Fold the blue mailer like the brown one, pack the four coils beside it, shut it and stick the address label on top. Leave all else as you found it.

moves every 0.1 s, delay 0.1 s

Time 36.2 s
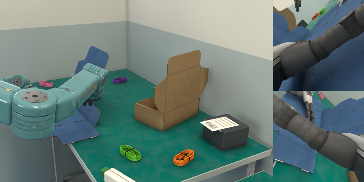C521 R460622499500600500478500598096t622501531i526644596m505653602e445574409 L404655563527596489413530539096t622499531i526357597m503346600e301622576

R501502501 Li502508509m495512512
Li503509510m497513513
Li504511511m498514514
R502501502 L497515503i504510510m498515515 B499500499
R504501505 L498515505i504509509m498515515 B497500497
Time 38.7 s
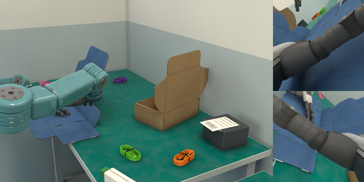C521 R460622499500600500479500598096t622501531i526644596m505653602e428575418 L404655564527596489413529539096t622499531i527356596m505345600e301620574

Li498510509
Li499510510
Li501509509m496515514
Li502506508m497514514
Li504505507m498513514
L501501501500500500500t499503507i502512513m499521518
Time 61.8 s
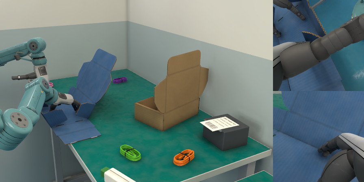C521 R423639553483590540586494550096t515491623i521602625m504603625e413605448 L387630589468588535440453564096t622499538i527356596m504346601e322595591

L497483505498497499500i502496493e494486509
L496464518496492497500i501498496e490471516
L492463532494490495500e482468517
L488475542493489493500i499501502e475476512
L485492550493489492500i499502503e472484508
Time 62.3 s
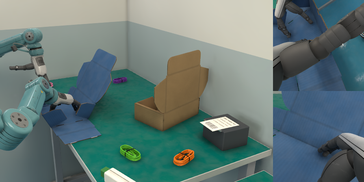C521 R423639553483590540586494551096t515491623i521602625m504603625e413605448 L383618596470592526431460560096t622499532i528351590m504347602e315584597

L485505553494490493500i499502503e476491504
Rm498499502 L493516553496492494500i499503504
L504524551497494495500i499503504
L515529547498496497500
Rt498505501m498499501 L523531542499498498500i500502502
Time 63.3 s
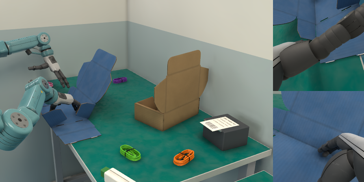C521 R424639553484590540586493550096t515491623i521602625m504602625e413605448 L392634635480597512417477551096t622499532i527357597m504347602e340579593

L535512483
L518508481
L501506482
L492505483
L489502487i501499499
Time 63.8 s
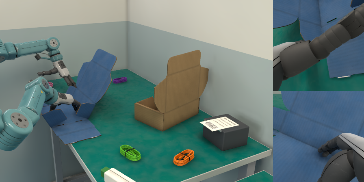C521 R424639553484590540586493550096t515491623i521602625m504602625e413605448 L401638627479597513417476551096t622499532i526357597m504347602e338585591

L485500491500500501500i502499499
L482497491501500502500
L481496487501500503500i502500500
L483495482501501504500i502501501
Rt498506501m499500500 L487495479501501504500i501502502
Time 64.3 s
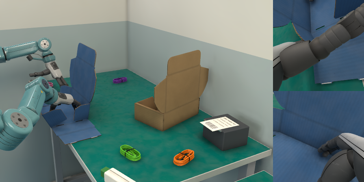C521 R424639553484590540586493550096t515491623i521602625m504602625e413605448 L393637621477596514418473550096t622499532i527356596m504347602e326589593

L492495476502500504500i500502501
L497496475502500503500i499501501
L502497475501500503500i499500499e497499501
L506497473501499504500i500498498
Rm499499502 L503494467501497504500i501497497
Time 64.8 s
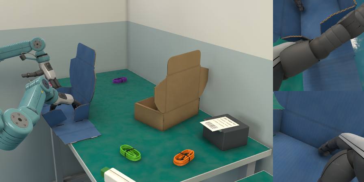C521 R423640553483590540586494550096t515491623i521602625m504603624e413605448 L389634608471594518419466549096t622499532i526358598m504347602e318590594

L500492462501495504500i502497498
Rt497506501 L506494469501495503500i501499499m501498499
L516498479501495503500i500501501m502497497
Rm498499501 L520500488501495503500i500501500m502497496
L518501493500496502500i500497496
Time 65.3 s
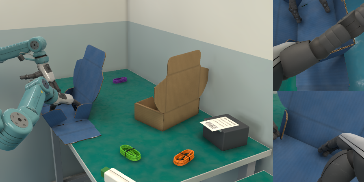C521 R423639553483590540586494550096t515491623i521602625m504603625e413605448 L393630591463591518418459540096t622499532i527358599m505346602e325592592

L514502497
L509500500m499499499
L498485500500498499500i500498497m498500501
L487473499500496499500m497502503
L488479499m496503504
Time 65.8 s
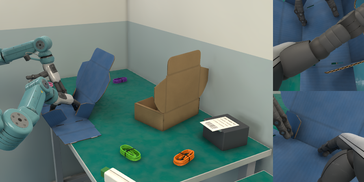C521 R423639553483590540586494550096t515491623i521602625m504603625e413605448 L397628589462591517417458537096t622499532i527356596m505345600e328592592

L496493500m497503503
Lm500501500
Rm499499502 Lm502499498
hold
Lm503497497
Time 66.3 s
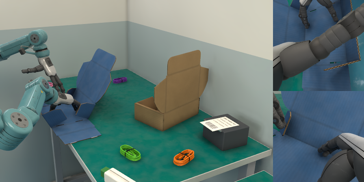C521 R423639553483590540586494550096t515491623i521602625m504603625e413605448 L394622588462591516416459535096t622499532i527357598m503348603e326590593

Lm504497496
L502503501m504497496
hold
Lm499499500
Lm497501502
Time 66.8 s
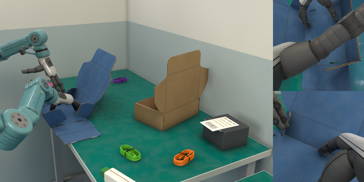C521 R423639553484590540586493550096t515491623i521602625m504602626e413605448 L394622588462591516416459535096t622499532i527357598m508344599e326590593

Rm498499501 Lm497502503
hold
L498498502499499500500m499501501
L487486502499496499500
Rt497506501 L475475501499494498500
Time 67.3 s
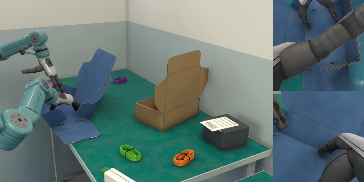C521 R423639553484590540586493550096t515491623i521602625m504602625e413605448 L393621588462591515415459534096t622499532i527357598m504346602e324589594

L468471502499492498500
L470474503499493498500
Rm499499501 L482485503499495499500
hold
hold
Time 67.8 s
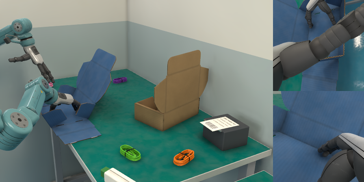C521 R423639553484590540586493550096t515491623i521602625m504603625e413605448 L380609588464593510411463525096t622499532i527357598m504346602e312584597

hold
R498515502498499501500 L499501503 B500500498
R494515506498498501500 L494501506500499500500 B500498494
R490515511499498501500t496506501 L489501509500498500500 B501497489
R488515513499497501500m499499501e493499511 L487501510500497501500 B501496487
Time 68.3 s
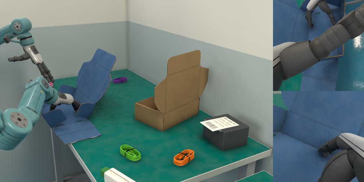C521 R423639553484590540586494550096t515491623i521602625m504603625e412605448 L379609588464593510411463525096t622499532i527357598m504346602e311583597

R489515512 L488501510 B501496487
R493515508498498501500 L492502507500498500500 B501497491
R497515503
L500501502
R500515499m498499501
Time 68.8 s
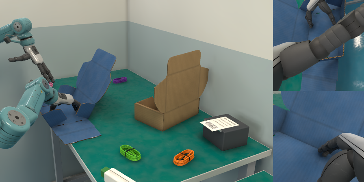C521 R424639553483590540586494550096t516491623i521602625m504602625e411603448 L380609588464593510411463525096t622499532i527357598m504346602e311580597

hold
hold
R501501501500500500500 L501501501
R501500501e502503500 L501500501e501502501
Re504506501 Le502505502
Rt498504500e506510501 Le503508503
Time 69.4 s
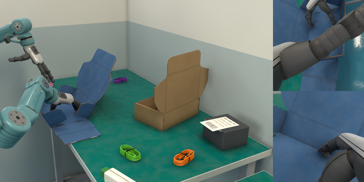C521 R424639553483590540586494550094t513493624i521602625m503602626e412604448 L380609589464593510411462525096t622499532i527357597m504346602e311581598

R501502500t499503500m501500500e506510501 L501501500e504508503
R501503500e504508500 Le503506502
Rt500503500m501500499 L500500501
hold
hold
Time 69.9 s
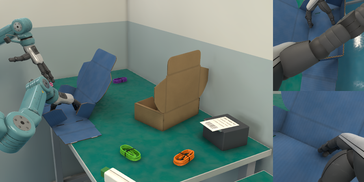C521 R424639553483590540586494550093t514494624i521602625m504602626e414607449 L380609589464593510411463525096t622499532i527357597m504346602e312584598

Rt500501500
hold
hold
R500502500t500501500
hold
Rt500501500
hold
Rt500501500
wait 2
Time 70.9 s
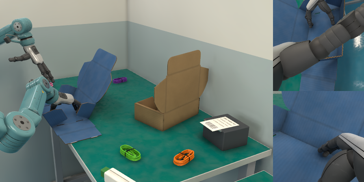C521 R424639553483590540586494550091t515496623i521602625m504602625e414607449 L380609589464593510411462525096t622499532i527356597m504346602e312583598

hold
hold
Rt500500501
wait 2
L494503502500499498500
L487507503500498496500e467479502
R499502499 L483508503500497495500e457464501
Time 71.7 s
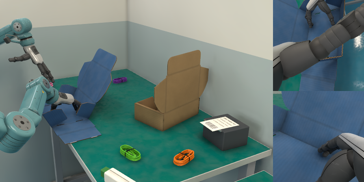C521 R424639553483590540586494550091t516496624i521602625m504602625e414607449 L379609589465593510410463524096t622499532i527356597m504346602e310583598

Re502498499 L482507503500497494500
L483507503500498494500
R500503499 L483509502500498494500e472411485
Rt498500499 L479511504500497492500e477415477
L472513506500495490500e478435472
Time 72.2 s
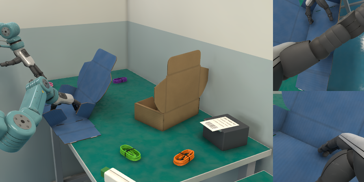C521 R424639553483590540586494550091t517496624i521602625m504602625e414607448 L369615590475596509406473520096t622499532i527356597m504346602e288543593

L468516507500494488500e478456472
Rm500500501 L466525506501493486500e480473476
L467531505503493486500e490480483
Rt497501500 L476528501502495489500e515476493
R500503499499500499500 L487523496501497492500e538475503
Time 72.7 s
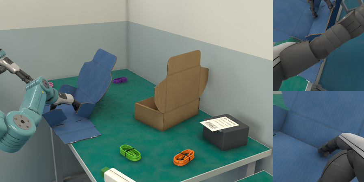C521 R424639553483590540586494550091t517496623i521602625m504602625e414607448 L353627593496599510400495508096t622499532i527356597m504346602e283526583

L492521498502497494500e540485509
L493521498503497495500e527500511
Rt496500500 L492526499504496494500e516517516
Rt496500500 L492538498505495491500
L493548499506494489500
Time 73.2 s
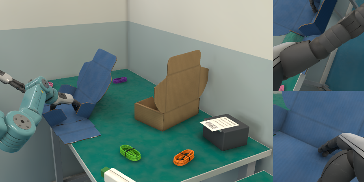C521 R424639553484590540586494550091t517496624i521602625m504602626e414606449 L349639592507599515400507502096t622499532i527356597m504346602e296530590

L496553500507494489500
Rm499500499 L508543505506496492500
L524524514503498496500
L529501517
L518480510
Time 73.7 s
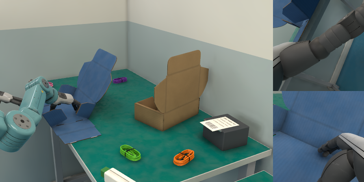C521 R423639553483590540586494550091t516496624i521602625m504602625e414606449 L352659595519595525402521496096t622499532i527356597m504346602e291553597

Rm501500500 L511473504501501499500
Rt496501500 L516481504501503498500
L523491504498506498500m500499499
Rt496499500 L525493501494510499500m501498497
R500503499 L521491500492512500500m502497496
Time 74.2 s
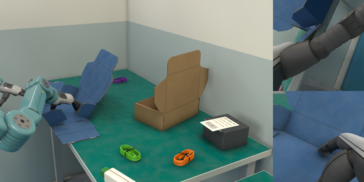C521 R424639553483590540586494550088t516499624i521602625m504602625e414606449 L362651598521595523402522500096t622499532i527356596m504348603e292548596

L514491501493511500500m502497495
L508493503494509500500i501495493e500501500
L506494503495508501500i501495493m500499498
L506494502494508502500m498501501
L507492501494508502500i501496493m499502503
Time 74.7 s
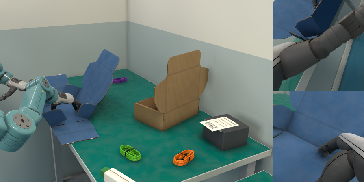C521 R424639553483590540586494550087t516500625i521602625m504602625e414606449 L369647599524597508404522516096t622499532i527355595m506345598e292549596

L506491500494509502500i502496493
L506491500494509502500m500501502
L508491499495509502500
L511489498497510502500
Rt497497499 L512488497499511502500
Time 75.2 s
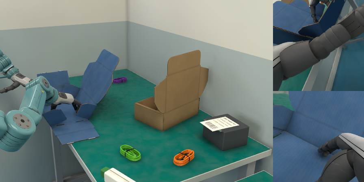C521 R424639553483590540586494550088t516500625i521602625m504602625e414606449 L372643599519598495406520529096t622499532i527354594m505347602e308540597

L512488496501509502500
L510489494501506501500i501495493
L508492491
Rt498498500 L506495491500501500500i501496493
Li502496493
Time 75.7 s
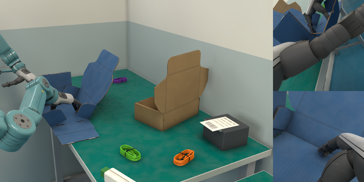C521 R424639553483590539586494550088t515499624i521602625m504602625e414606449 L377637596516598493410517541096t622499532i527352591m505347602e317534595

Li503496493
Li503496493
L497499503500499500500i504496493
L488499511500496500500
L480499521500494499500
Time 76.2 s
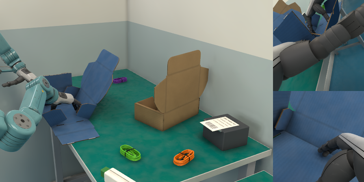C521 R424639553483590539586494550089t516499625i521602625m504602625e414606449 L377637595515599493410517541096t622499532i528352592m505347602e317533595

L474501530500492499500i500496493
Rt498499500 L472503535500491500500i498497494
L474503534500492500500i496499498
L480503526500494500500i498502503
Rt499499499 L490502514i500503504
